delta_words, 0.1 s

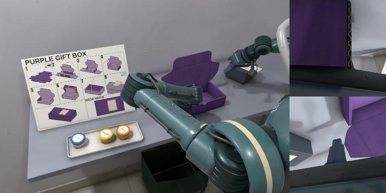R 376 601 947, -40 82 41, -88 -22 -42, 0. L 117 703 839, -30 71 64, -94 -12 -31, 12. Base. Camera 1569, -1 62 78, 100 1 0

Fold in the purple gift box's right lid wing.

R right 4 up 1 away 37 tipnear 7 ccw 1 tipleft 5 open 1 L down 12 tipleft 1 close 2 B500500500
